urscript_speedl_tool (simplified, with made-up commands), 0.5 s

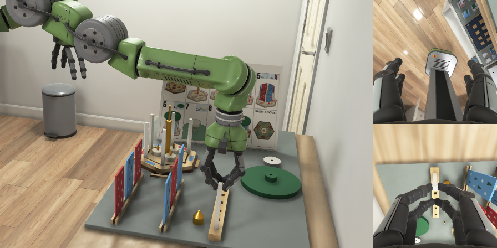R 116 506 915, 0 100 0, -98 0 18, 5, tips 18 -10 146, 18 11 146, -18 5 146, -18 -6 146. L -385 435 1522, 0 100 0, 66 0 -75, 126, tips 18 74 147, 18 -74 147, -18 -74 147, -18 74 147. Base. Camera 657, 3 37 93, 100 -7 0

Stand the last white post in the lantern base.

right: speedl(in_tool([-0.100, 0.041, -0.084, 0.01, 0.00, 0.19]), a=5)
right: rq_move(255)
right: set_thumb([0.000, 0.011, -0.008])
right: set_index([0.000, -0.015, -0.010])
right: set_middle([0.000, -0.015, -0.012])
right: set_ring([0.000, 0.016, -0.011])
left: speedl(in_tool([0.000, 0.000, 0.000, 0.00, 0.00, 0.00]), a=5)
left: rq_move(0)
left: set_thumb([0.000, 0.000, 0.000])
left: set_index([0.000, 0.000, 0.000])
left: set_middle([0.000, 0.000, 0.000])
left: set_ring([0.000, 0.000, 0.000])
set_base([0.000, 0.000, 0.000])
